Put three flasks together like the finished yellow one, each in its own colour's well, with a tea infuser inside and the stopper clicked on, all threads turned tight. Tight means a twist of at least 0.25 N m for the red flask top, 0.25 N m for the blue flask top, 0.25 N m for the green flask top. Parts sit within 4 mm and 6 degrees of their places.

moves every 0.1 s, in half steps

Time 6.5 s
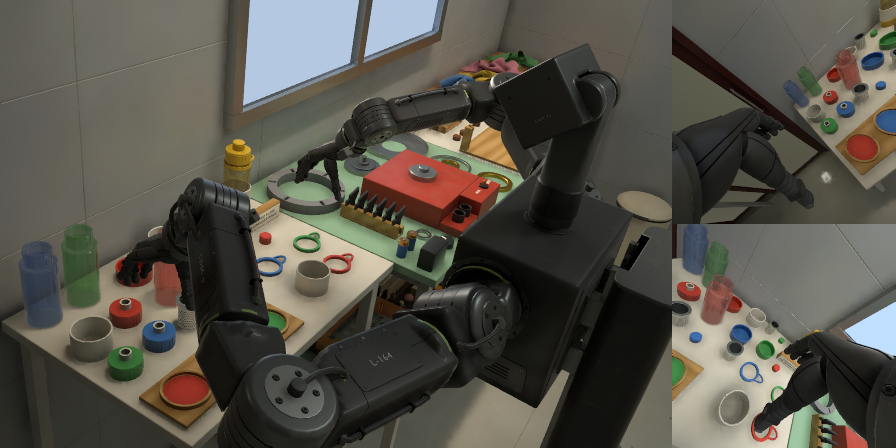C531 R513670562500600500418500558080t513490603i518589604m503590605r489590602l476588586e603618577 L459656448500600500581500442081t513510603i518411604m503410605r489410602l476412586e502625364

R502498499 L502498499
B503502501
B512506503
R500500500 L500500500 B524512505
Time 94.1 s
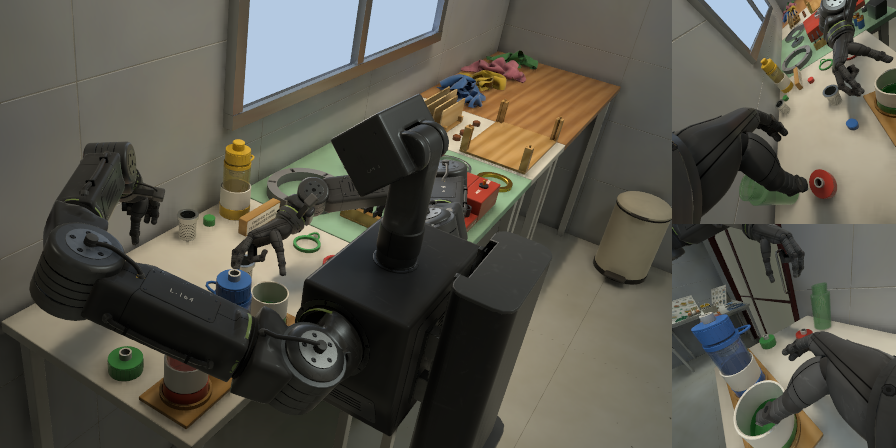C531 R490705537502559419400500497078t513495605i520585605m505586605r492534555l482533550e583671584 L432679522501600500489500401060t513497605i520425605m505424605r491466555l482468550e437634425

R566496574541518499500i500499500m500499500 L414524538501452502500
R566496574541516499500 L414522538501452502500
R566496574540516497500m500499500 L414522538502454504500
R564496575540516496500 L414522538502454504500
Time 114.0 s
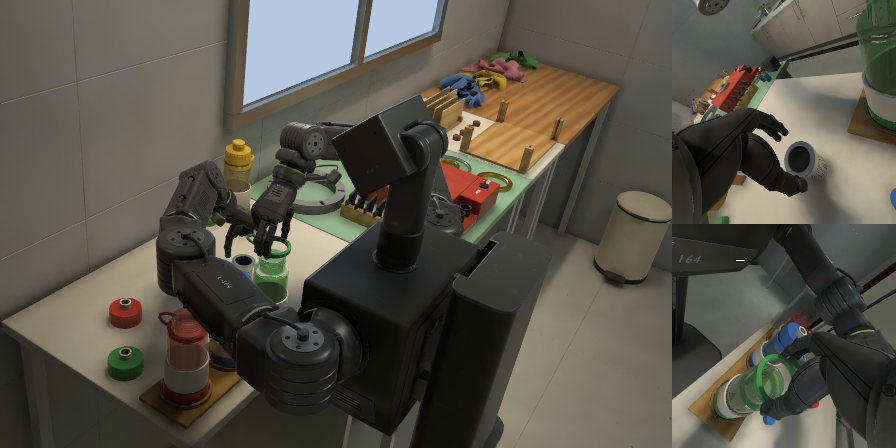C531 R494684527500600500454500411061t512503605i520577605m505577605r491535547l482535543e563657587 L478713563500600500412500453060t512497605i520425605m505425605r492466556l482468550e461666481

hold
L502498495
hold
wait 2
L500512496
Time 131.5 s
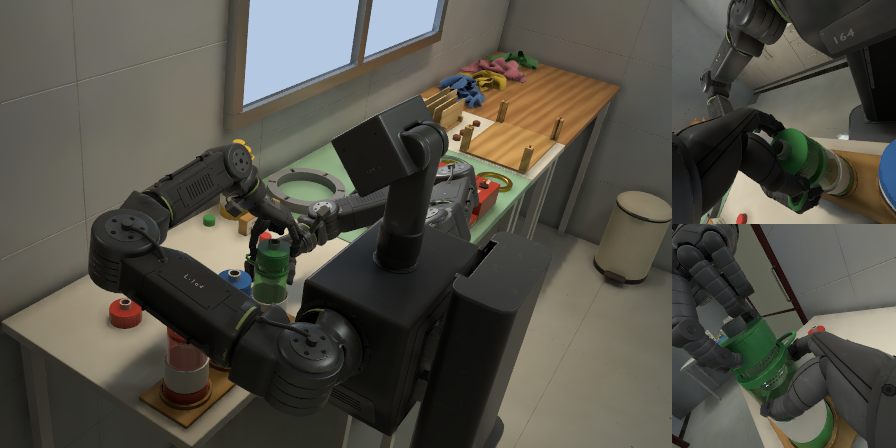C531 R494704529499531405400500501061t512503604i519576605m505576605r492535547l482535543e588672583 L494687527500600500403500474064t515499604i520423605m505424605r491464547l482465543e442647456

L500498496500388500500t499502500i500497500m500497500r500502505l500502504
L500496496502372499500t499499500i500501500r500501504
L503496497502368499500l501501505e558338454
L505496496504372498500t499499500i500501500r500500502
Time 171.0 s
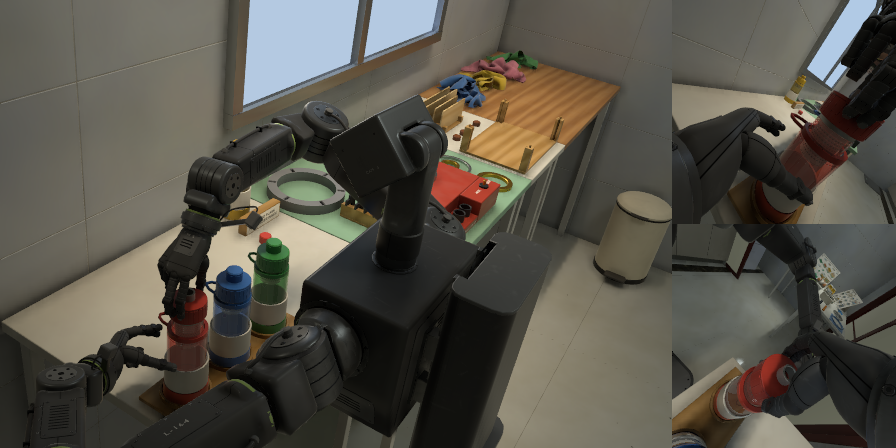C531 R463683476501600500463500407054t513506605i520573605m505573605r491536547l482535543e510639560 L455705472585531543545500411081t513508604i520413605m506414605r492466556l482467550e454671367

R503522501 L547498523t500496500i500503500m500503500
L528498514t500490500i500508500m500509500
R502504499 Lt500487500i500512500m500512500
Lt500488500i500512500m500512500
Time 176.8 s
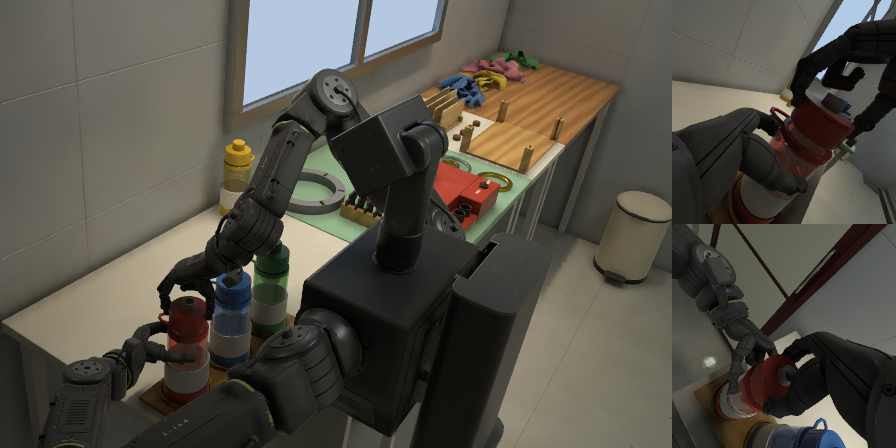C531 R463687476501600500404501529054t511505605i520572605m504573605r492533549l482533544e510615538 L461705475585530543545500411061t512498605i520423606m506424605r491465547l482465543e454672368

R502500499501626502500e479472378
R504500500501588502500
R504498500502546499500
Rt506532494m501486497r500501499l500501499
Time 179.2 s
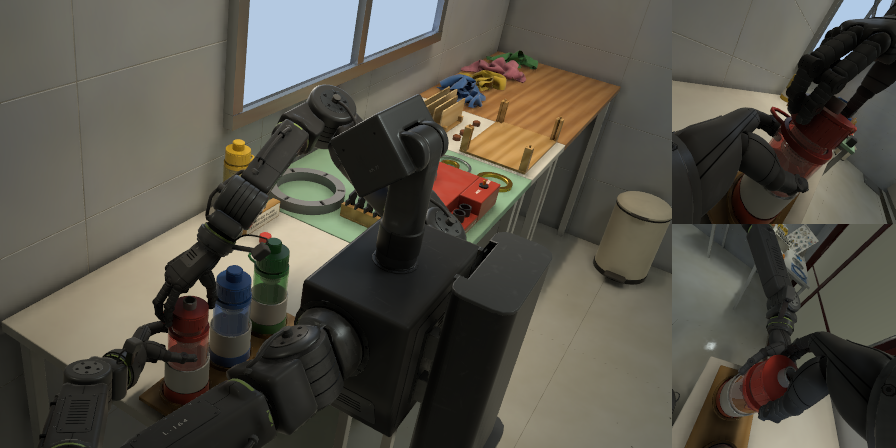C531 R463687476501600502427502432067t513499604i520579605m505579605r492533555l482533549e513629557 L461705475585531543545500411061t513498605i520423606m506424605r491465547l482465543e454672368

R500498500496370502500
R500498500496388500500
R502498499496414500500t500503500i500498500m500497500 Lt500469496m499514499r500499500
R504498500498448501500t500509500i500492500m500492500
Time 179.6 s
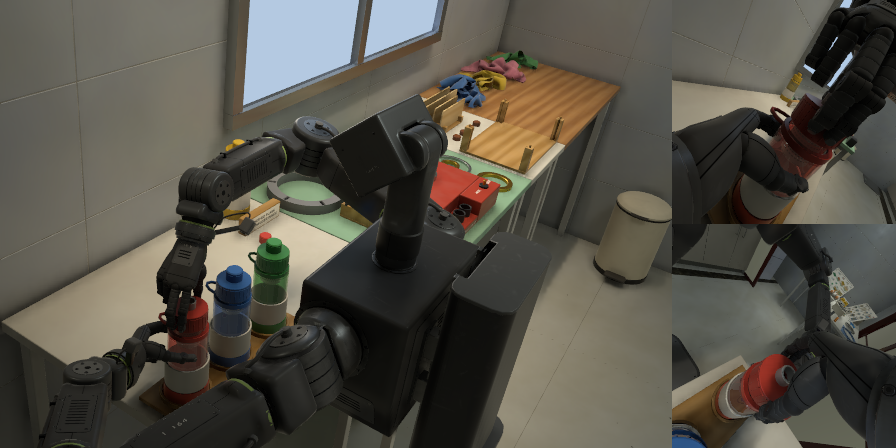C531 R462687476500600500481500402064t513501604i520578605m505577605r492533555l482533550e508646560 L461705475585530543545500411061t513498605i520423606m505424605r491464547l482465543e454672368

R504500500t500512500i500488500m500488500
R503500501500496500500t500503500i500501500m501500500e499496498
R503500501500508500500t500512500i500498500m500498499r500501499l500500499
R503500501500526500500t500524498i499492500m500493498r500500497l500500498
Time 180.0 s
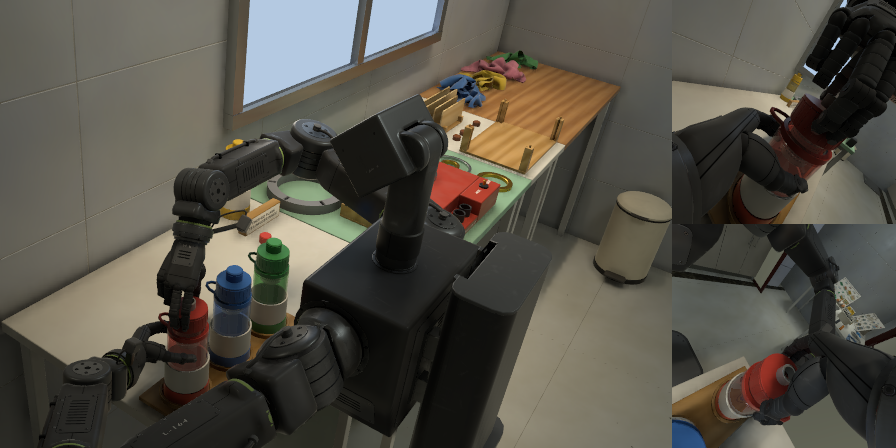C531 R463687476500600500484500401057t513504604i520574605m505573605r492534555l482533549e507648560 L461705475585530543545500411061t512498605i520423606m505424606r491464547l482465543e454672368

R503498501501550502500t501531496i499487500m500488498
R502498499500582500500l500500498
R502498499500608500500t503532494i499484498m500484497r500500498l500500498
R504500498498624501500t503532494m499484497r500500498e530378460
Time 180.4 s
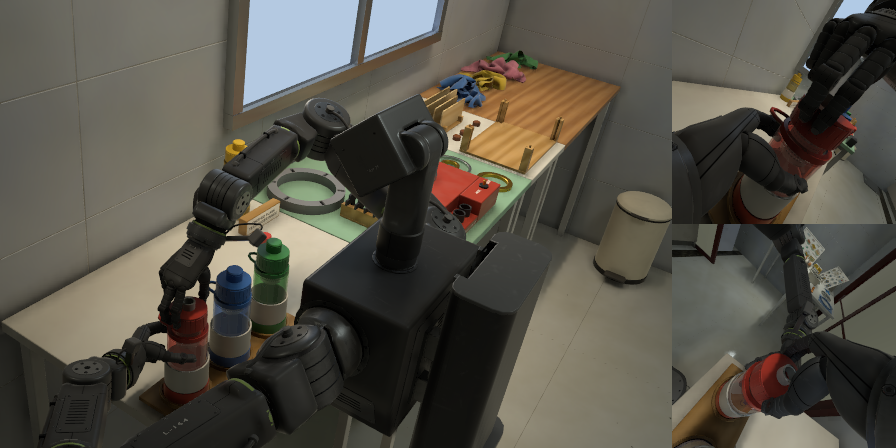C531 R463688476501600501438501422055t512505605i520572606m506572605r492533552l482533547e511637560 L461705475585531543545500411061t512498605i520423606m505424606r491464547l482465543e454672368

R504500498498630501500r500500498l500500498
R504500498499632503500i498486499r500500498
R502498499499634503500
R500498500501634502500t505533494r500501498l500501498e473440390
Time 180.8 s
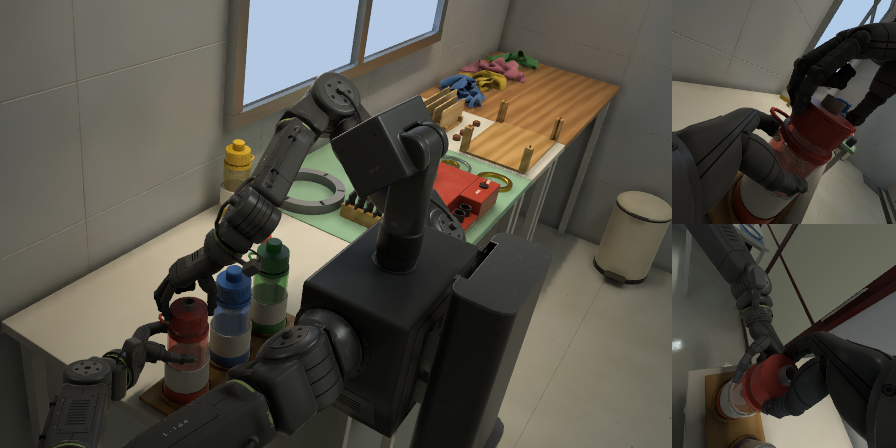C531 R463688476501600500401501489054t511505605i520572605m505572605r492533549l482533545e512619548 L461705475585530543545500411061t512498605i520423606m505424606r491464547l482465543e454672368

R502498499501634502500
R502500499501634502500e469464376
R504500498501630502500e478470372
R504500498503612501500i499485499r499501499l500501499e495468380
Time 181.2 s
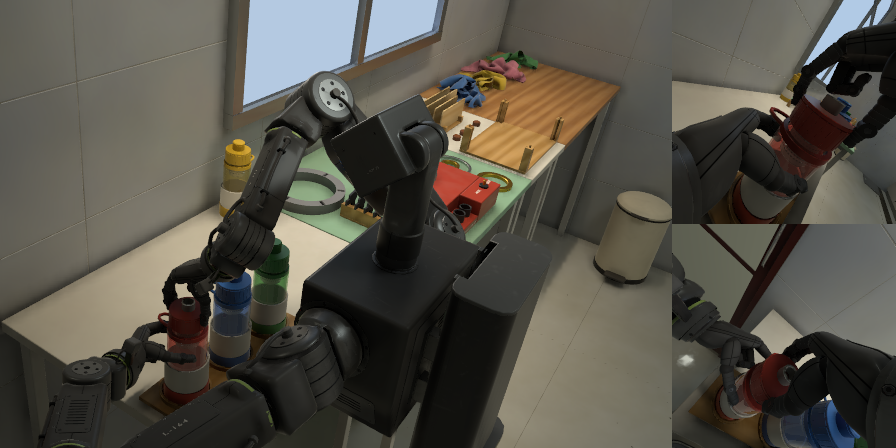C531 R463688476500600499423501563054t512505605i520572605m504572605r492534548l482534543e508612528 L461705475585530543545500411061t512498605i520423606m505424606r491464547l482465543e454672368

R504498498503586501500t504525497i499489500m500489499e507470396
R502498499502554499500t501508500i500496500m500496500r501500500l500499500
Rt500499500i500500499m500500499r501499501l500499501e505490463
R503500501t500498500i500501500m500501500
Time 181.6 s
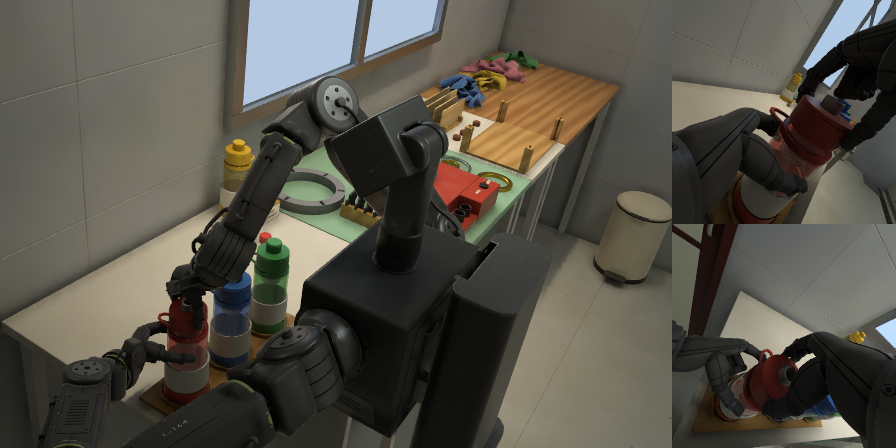C531 R462688476500600500446500584058t510503604i520574605m504574605r493534548l482534544e509608515 L461705475585530543545500411061t512498605i520423606m505424606r491464547l482465543e454672368

R504500500500496500500t501498500i500502500m500501500
R504498500500476500500t501498500i500502500m500502500e495508524
R504498500500450500500t501495500i500505500m500505500r500500501l500500501e493516553
R503500501500418500500t501497500i500504500m501505500r499500503l501499503e489530594
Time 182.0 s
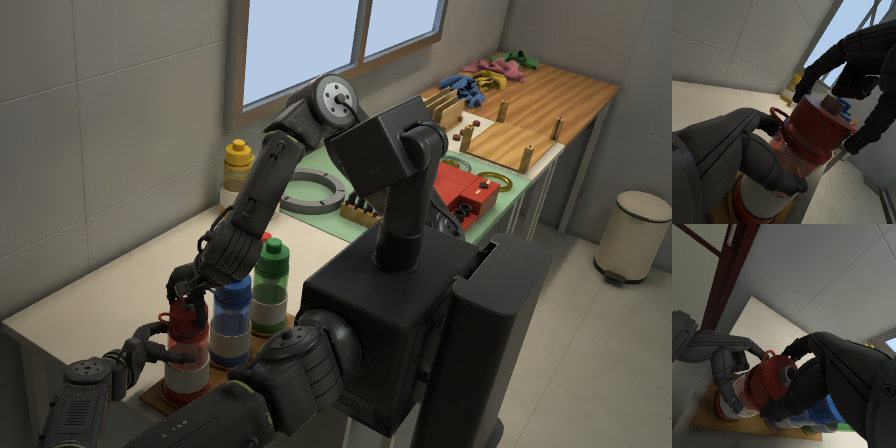C531 R462688476500600500431500573066t512500604i520578605m504578605r493534549l482534544e509609518 L461705475585530543545500411061t512497605i520423606m505424606r491464547l482465543e454672368

R503500501500390500500m501502500r499499503l500499503e492548624
R503498501500374500500r499500505l500500503
R503498503500376500500l500500502
R503498503499412503500
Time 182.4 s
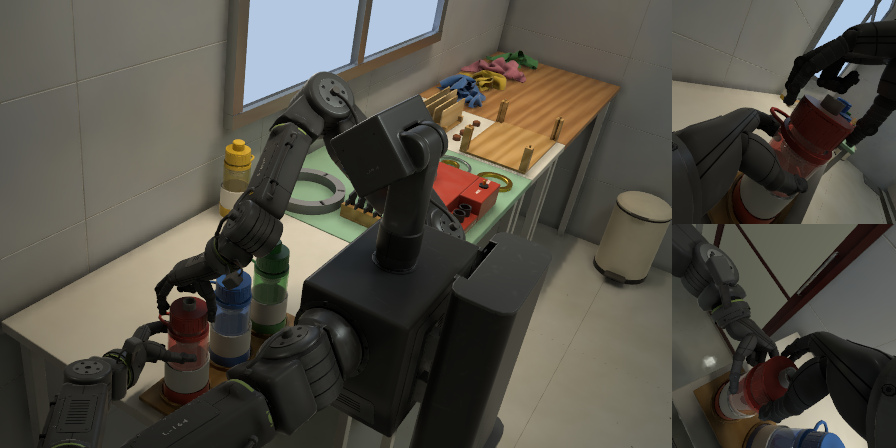C531 R462688476500600501400500509067t512499604i520579605m505579605r491534554l482533548e509616539 L461705476585531543545500411061t512497605i520423606m505424606r491464547l482465543e454672368

R503498503499454503500r500500502l500500501
Rl500500501
R502500499
hold
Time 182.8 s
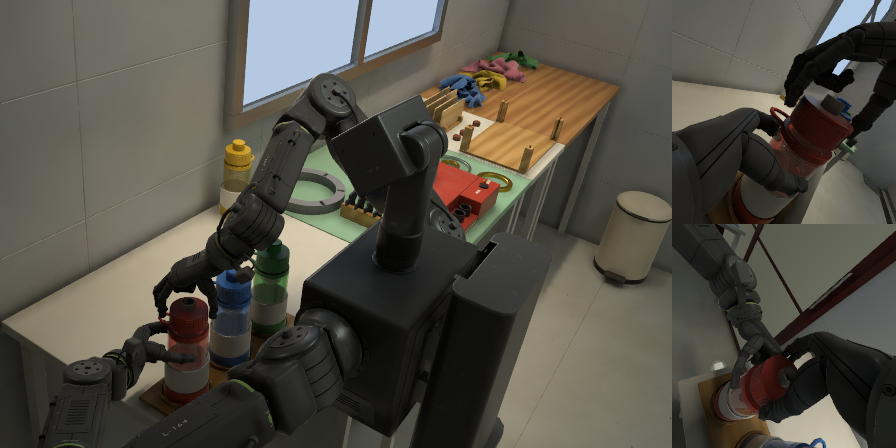C531 R462688476500600500400500497067t512499604i520579605m505579605r491534556l482533549e510619545 L461705475585530543545500411061t512497605i520423606m505424606r491464547l482465543e454672368

R503500501500494500500l501500501
R503500501499456498500
R504500500499412498500
R503498503500380500500
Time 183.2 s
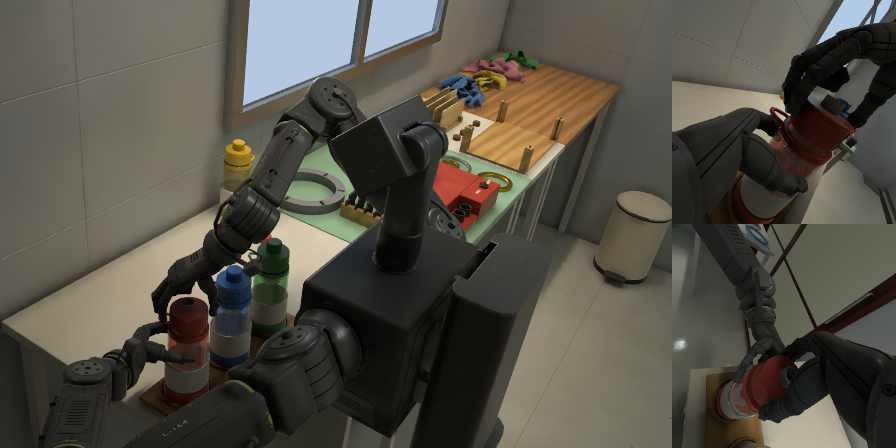C531 R463688476501600501406501466067t512499604i520579605m505579605r492534556l482533550e511622550 L461705475585530543545500411061t512497605i520423606m505424606r491464547l482465543e454672368

R502498504500370500500
R501498502499368503500l500499500
R500498500498370501500
R501498502496388502500
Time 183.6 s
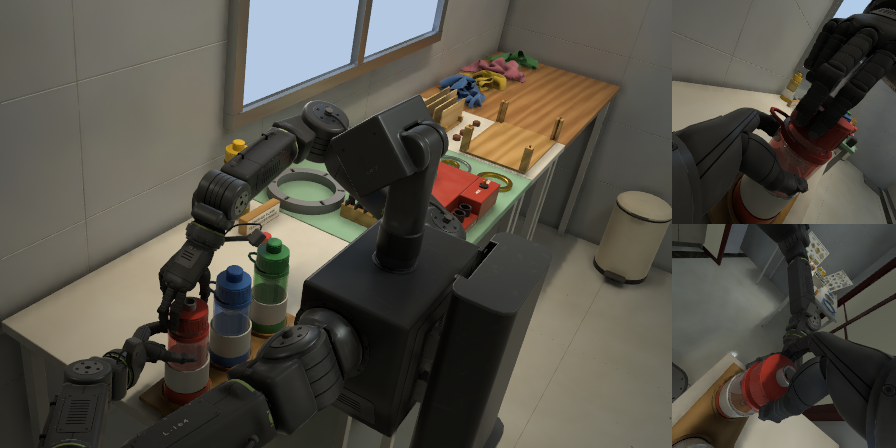C531 R463688476500600502457502410067t512499604i520579605m505579605r492534556l482533550e511638560 L461705475585531543545500411061t512497605i520423606m505424606r491464547l482465543e454672368

R503498501496412500500t500503500i500497500m500497500
R504498500498448501500t500508500i500491500m500491500
Rt500512500i500488500m500488500
R503500501500496500500t500503500i500500501m500500501
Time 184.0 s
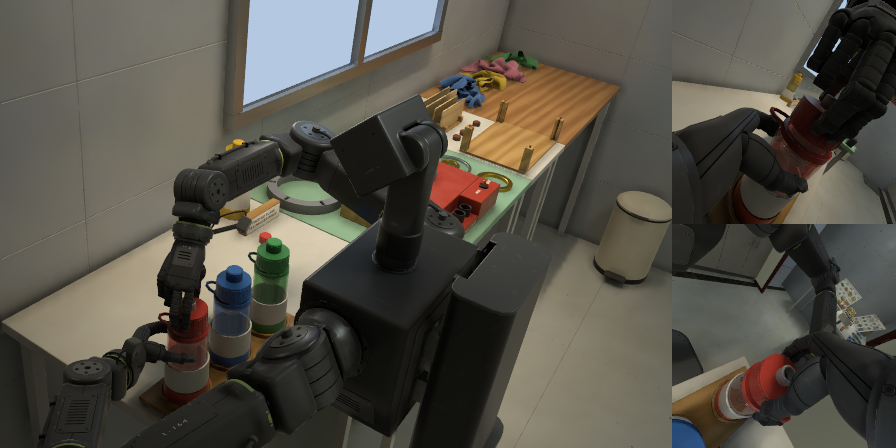C531 R463688476500600500487500401057t513503604i520572605m505572605r492534556l482532550e507648559 L461705475585531543545500411061t512497605i520423606m505424606r491464547l482465543e454672368

R503500501500506500500t500512500i500498500m500499499r500500498l500501499
R503500501500526500500t501524499i499491500m500492499l501500498e511476506
R503500501500550500500t501531496i499486499m500487497r500500497l501500498
R502498499500582500500m500488498l501500498
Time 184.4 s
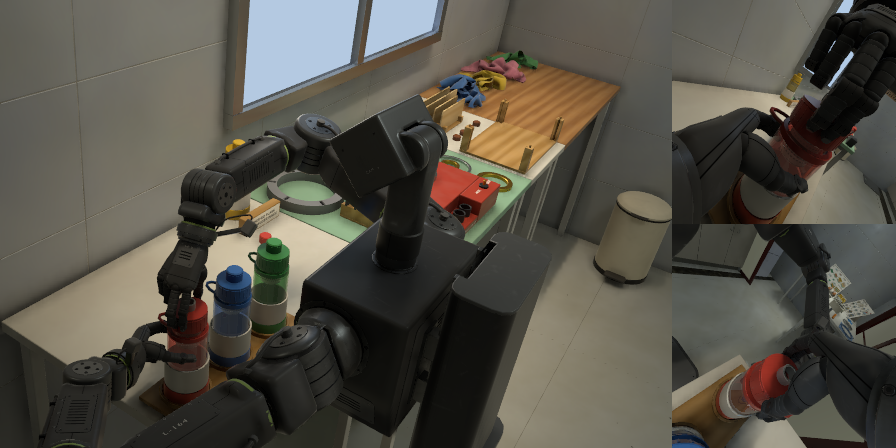C531 R463688476501600500468501405055t512505605i520573606m505573605r492533553l483533548e508645560 L461705475585530543545500411061t512498605i520423606m505424606r491464547l482465543e454672367

R502498499501608502500t503532494i499484498m500485497r500500498l500500498
R504500498501624502500r500500498l500500498e529376461
R504500498498630501500r500500498l500500498
R504500498496632502500r500500498e497408420
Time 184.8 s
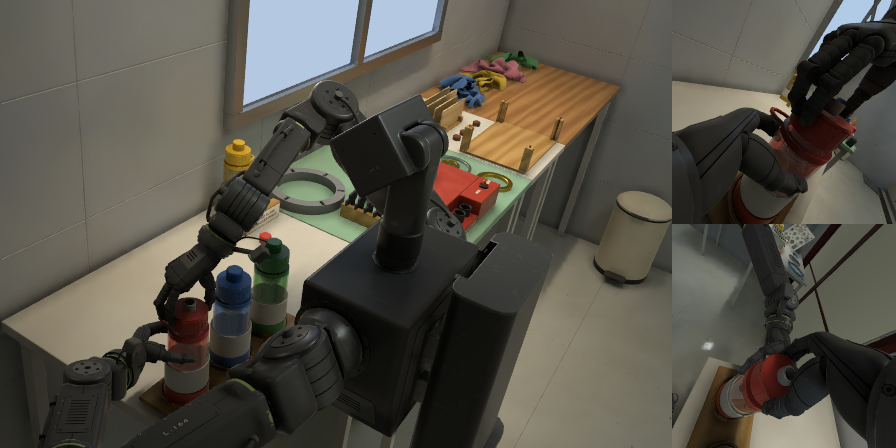C531 R463688476501600501413501451054t511505605i521572605m506572605r492533551l482533545e513626555 L461705475585530543545500411061t512498605i520423606m505424606r491464547l482465543e454672368

R502498499498634501500i498485499r500500498l500501498
R502498499499634503500e475440389
R502500499501634502500
R502500499501634502500t506532495r500501498l500501499e469468376
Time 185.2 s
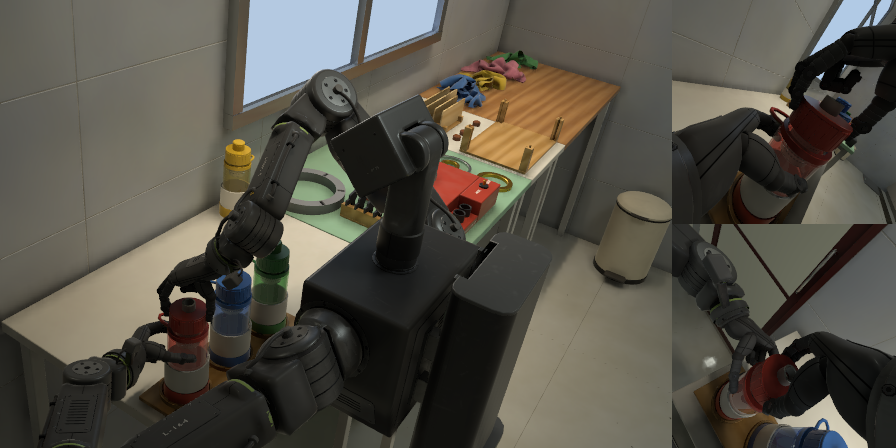C531 R463688476500600499404501529054t511505604i520572605m505572605r492533549l482534544e510615538 L461705475585530543545500411061t512497605i520423606m505424606r491464547l482465543e454672368

R502500499503630501500e478472372
R504500498502612499500e493470381
R504500498502588499500t505524497i499489499m499489498e505470397
R504498498500554500500t501508500i500496500m500496500
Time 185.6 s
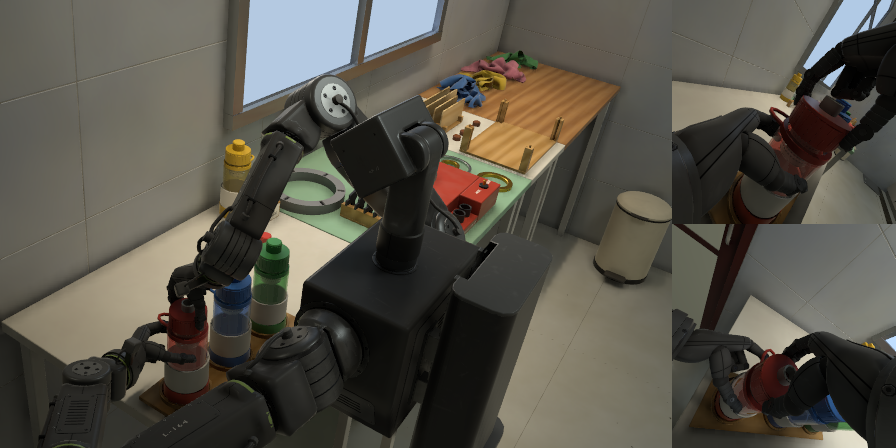C531 R462688476500600500440500580055t511505604i520572605m505572605r492534548l482535543e508610518 L461704475585530543545500411061t512497605i520423606m505424606r491464547l482465543e454672368

R504498498500528500500t500499500i500501500m501500500r500500501
R504498498500508500500t500499500i500501500m501501500
R504500500500496500500t501498500i500502500m500501500
R504500498500476500500t501498500i500502500m500502500e498506521
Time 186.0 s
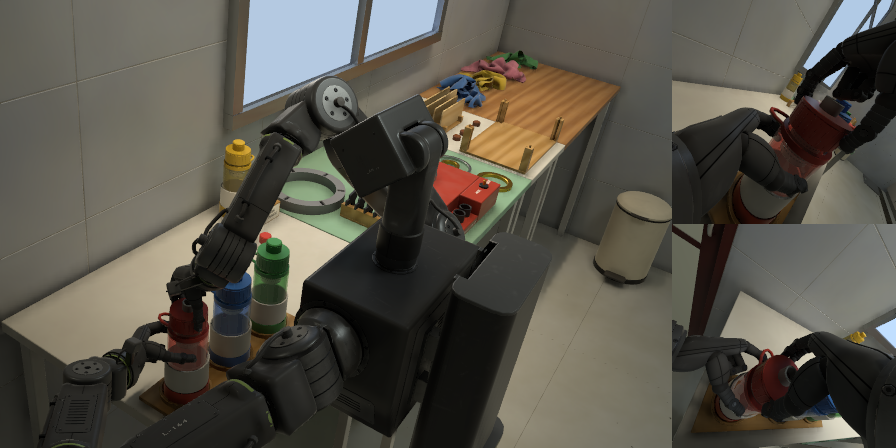C531 R462688476499600500444499583060t511502604i520575605m505575605r492534549l482535543e509608515 L461705475585530543545500411061t512497605i520423606m505424606r491464547l482465543e454672368

R504500500499452498500t500495500i500505500m500505500r500500501l500500501e496512550
R503498501499418498500t501497500i500504500m500505500r500500502e494528590
R503498503500390500500m500503500r500501504l500498504e493546623
R503498503500374500500r500500504l500499503
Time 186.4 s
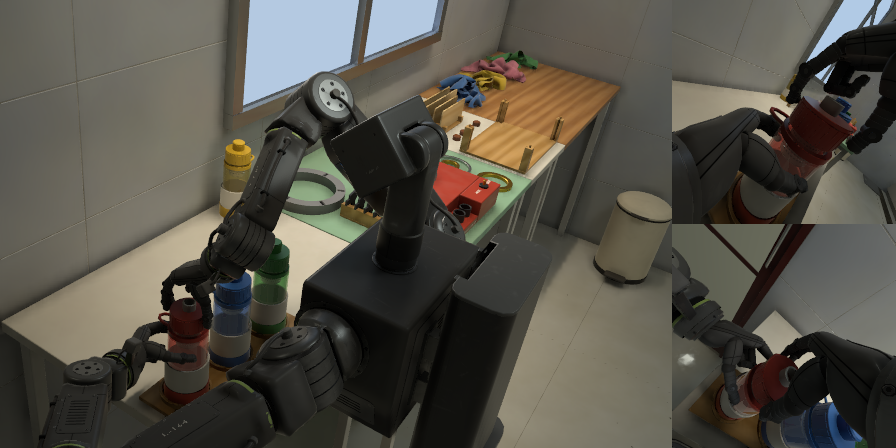C531 R462688476501600500411500545068t512499604i520579606m505580605r492534551l482533546e508612528 L461705475585530543545500411061t512497605i520423606m505424606r491464547l482465543e454672368

R503500503501368502500
R503500501500366500500r500500502l500500501
R504500500498366501500r500500502l500500501
R503498501498366501500l501499503
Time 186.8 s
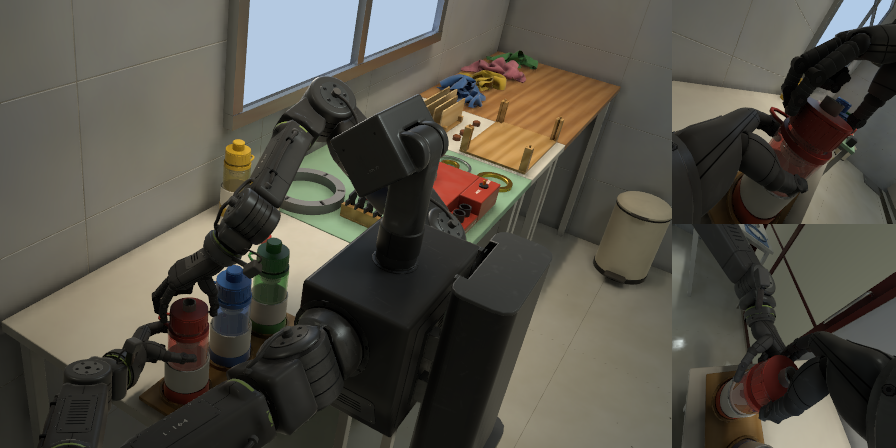C531 R463688476501600501406501466067t512499604i520579606m505580605r492534554l482533548e511622550 L461705475585531543545500411061t512497605i520423606m505424606r491464547l482465543e454672368

R501498502498366501500
R499498503498368501500r500500501
R501500502498372501500
R500498500496388500500
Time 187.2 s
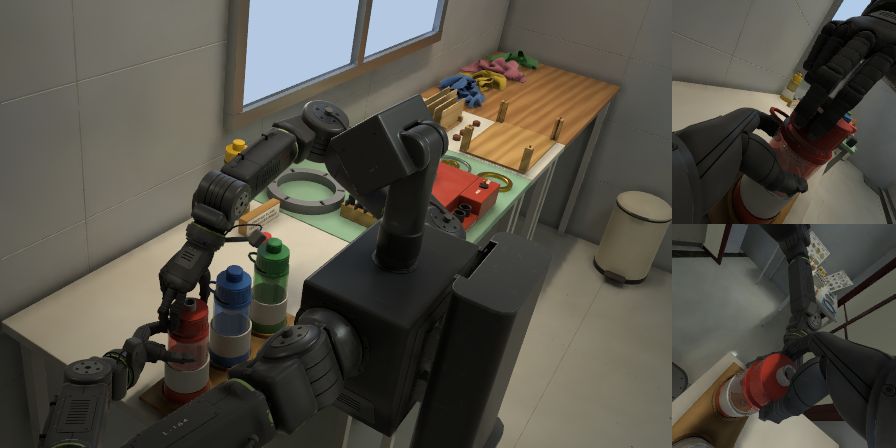C531 R463688476500600502457502410067t512499604i520579606m505580605r492534556l482533550e511638560 L461705475585531543545500411061t512497605i520423606m505424606r491464547l482465543e454672368

R502498499496412500500t501503500i500498500m500497500
R504498498497448499500t501509500i500492500m500492500
Rt501512500i500489500m500488500
R503498501500496500500t500503500i500501500m500499500
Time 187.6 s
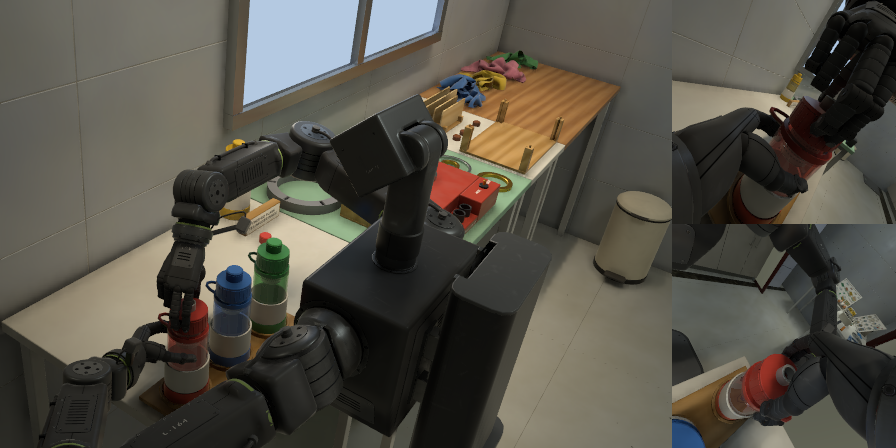C531 R463688476500600500487500401057t513503604i520573606m505572605r492534556l482533550e507649559 L461705475585530543545500411061t512497605i520423606m505424606r491464547l482465543e454672368

R503500501500502500500t500512500i499499500m500499499r500500498l500501499
R503500501500504500500t501524498i499492500m500493499l500500498
Rt501531496i499487500m500488498r500500497
Rl501500498
Rt502533494i499484498m500485497r500500498l501500498
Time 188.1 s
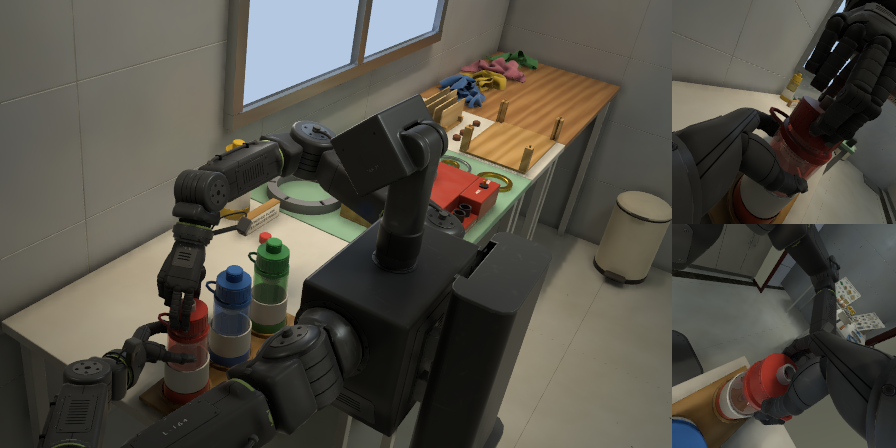C531 R463688476500600500485500401055t513505605i520573606m505573605r492534553l483533547e507648560 L461705475585531543545500411061t512498605i520423606m505424606r491464547l482465543e454672368

Rr500500498
R502498499501504502500r500500498l500500498
R502498499501522502500r500500498l500500498e511476504 Lt502469496i498515500m501514499
R502498499500548500500
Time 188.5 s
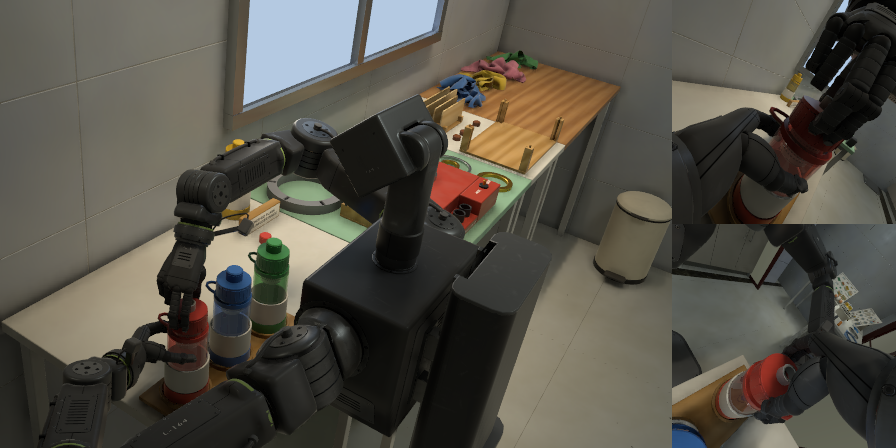C531 R462688476500600501478501402055t513505605i521572605m506572605r492534550l483533545e507647560 L461705475585530543545500411061t512498605i519423606m506424606r491464547l482465543e454672368

R503500501500582500500i498486499r499500498l500501498
R503500501498608501500
R504500500499624503500
R504500498498630501500r500501499l500501499e514386439
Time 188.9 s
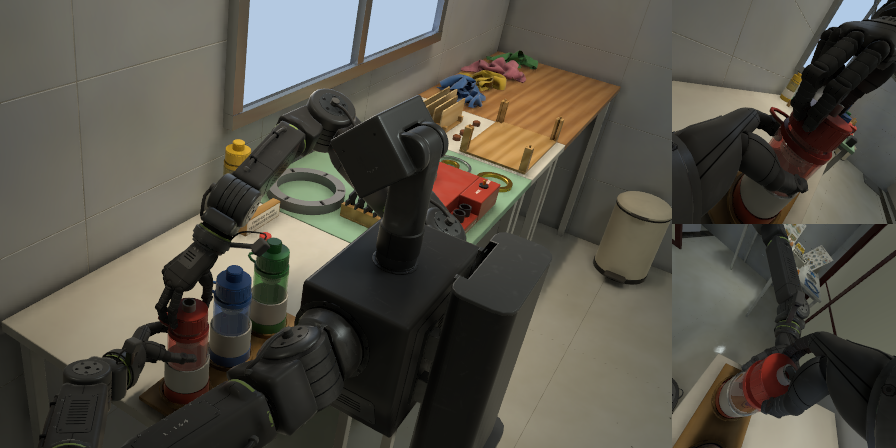C531 R463688476500600501424501435055t512505605i520572605m506572605r491534548l482534544e513631558 L461705475585531543545500411061t512497605i519423606m506424606r491464547l482465543e454672367

R504500498498632501500
R502500499498634501500
R502500499499634503500e473442390
R502500499501634502500t505533494m499485498r500501499
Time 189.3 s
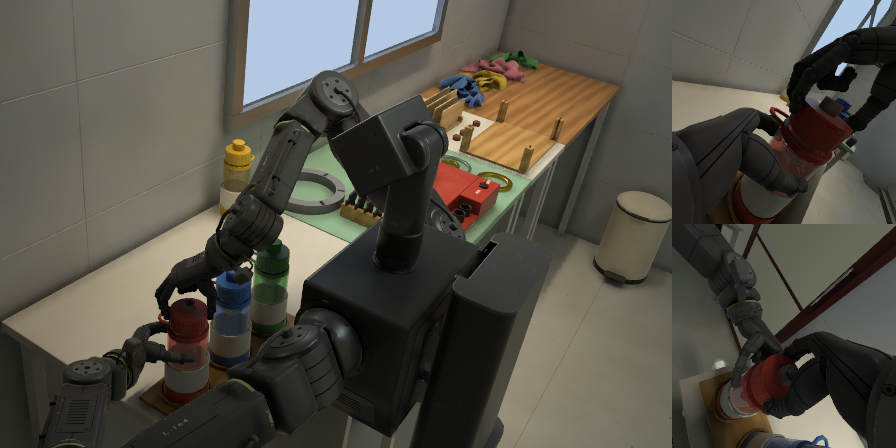C531 R463689476501600500400501509054t511505605i520572605m506572605r492535548l482535543e511617543 L461705475585531543545500411061t512497605i519423606m506424606r491464547l482465543e454672368

R502500499501634502500
R502500499501630502500e476474373
R504500498501612502500e493470381
R504500498502588499500t505525496i499489499m500489498e506468395
